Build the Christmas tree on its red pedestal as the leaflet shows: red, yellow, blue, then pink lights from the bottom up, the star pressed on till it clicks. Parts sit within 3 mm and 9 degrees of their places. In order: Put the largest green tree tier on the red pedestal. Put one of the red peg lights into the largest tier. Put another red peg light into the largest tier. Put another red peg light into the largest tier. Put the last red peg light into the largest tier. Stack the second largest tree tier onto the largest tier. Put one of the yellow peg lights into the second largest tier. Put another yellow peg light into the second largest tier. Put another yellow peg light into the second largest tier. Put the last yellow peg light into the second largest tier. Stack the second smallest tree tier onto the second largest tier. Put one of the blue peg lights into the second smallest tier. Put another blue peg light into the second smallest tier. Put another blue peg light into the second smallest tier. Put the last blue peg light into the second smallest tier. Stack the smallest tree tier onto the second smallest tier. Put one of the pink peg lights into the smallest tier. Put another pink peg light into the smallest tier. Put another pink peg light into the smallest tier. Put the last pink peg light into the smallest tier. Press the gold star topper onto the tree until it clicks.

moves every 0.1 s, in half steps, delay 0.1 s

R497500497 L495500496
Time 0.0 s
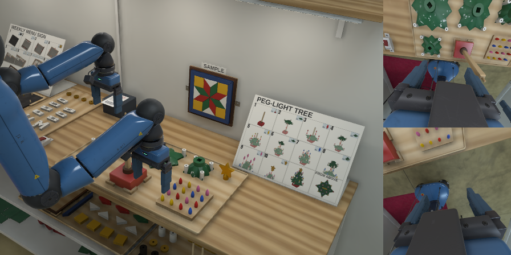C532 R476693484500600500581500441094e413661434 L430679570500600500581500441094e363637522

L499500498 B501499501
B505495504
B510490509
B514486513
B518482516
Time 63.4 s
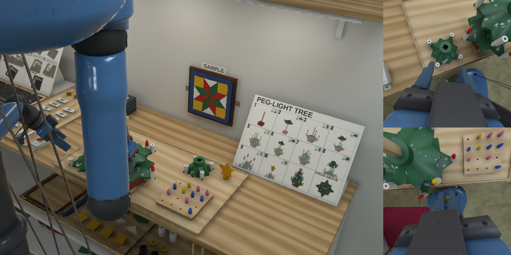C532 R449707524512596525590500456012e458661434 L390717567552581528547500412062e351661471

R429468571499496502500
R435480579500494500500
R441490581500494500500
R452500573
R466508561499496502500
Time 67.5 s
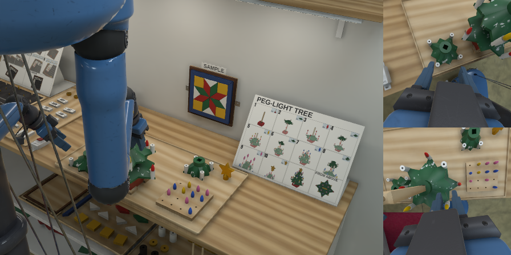C532 R465702540515594531589501455025e453663443 L390717567552581528547500412062e351661471

R593552489503506497500
R590560493503506497500
R585566495504506495500
R578574498506504495500
R571580498505504497500
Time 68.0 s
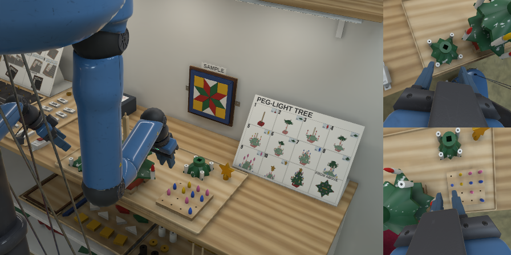C532 R489719538519592533587500451025e451663443 L390717567552581528547500412062e351661471

R565584498503506497500
R550582500503506497500
R529574502503504497500
R513560500
R502538501500502500500
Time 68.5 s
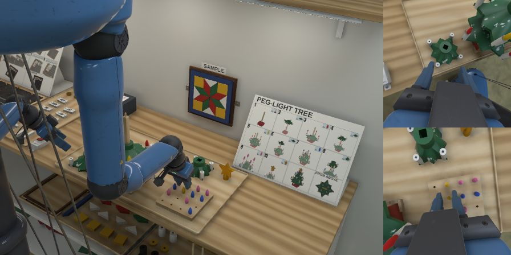C532 R501740538522591535585500447025e452663449 L390717567552581528547500412062e351661471

R498520499500502500500
hold
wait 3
R501500498
R501500498500500500475
R501500498
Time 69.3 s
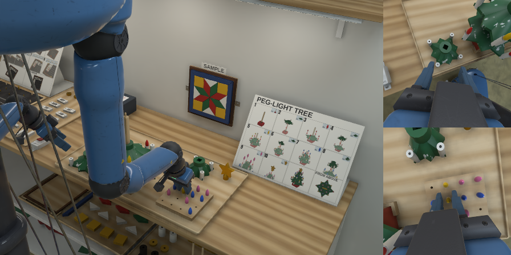C532 R501743537522591534584500446025e453663450 L390717567552581528547500412062e351661471

hold
hold
hold
hold
R500498500
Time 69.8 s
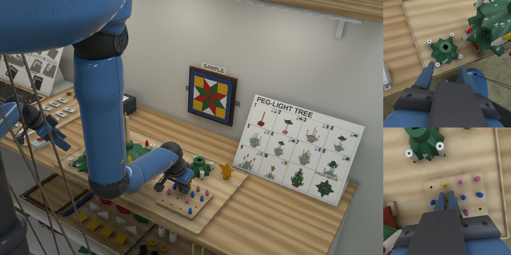C532 R501743537522591534584500446012e453663450 L390717567552581528547500412062e351661471

R500488500
R500474500
R498456501500498500500
R495440503500494500500
R484424512500494500500
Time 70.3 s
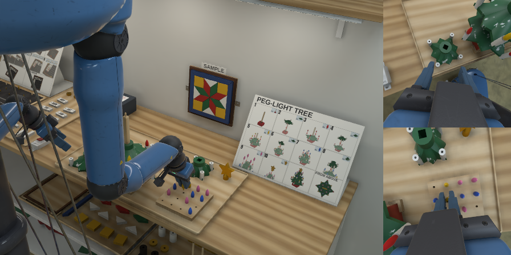C532 R500733537521591535586500448012e451663448 L390717567552581528547500412062e351661471

R473416521500492500500
R463418529500492500500
R454424537500492500500
R445432545500492500500
R442440550499492502500
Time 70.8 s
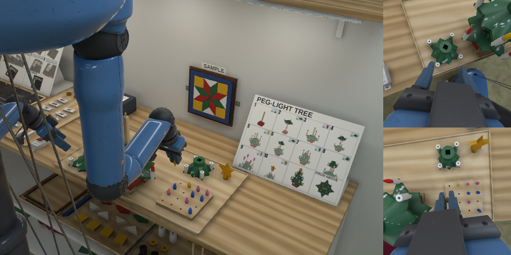C532 R489711546519591536589499455012e453663449 L390717567552581528547500412062e351661471

R436452554499492502500
R433464558499492502500
R441480552500494500500
R454492543500494500500
R471500527
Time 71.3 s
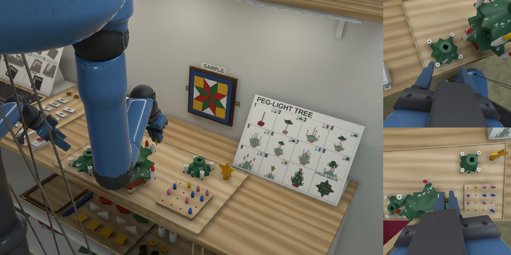C532 R473703560517591537592499461012e454663460 L390717567552581528547500412062e351661471

R486506511501496502500
R495506503
hold
hold
hold
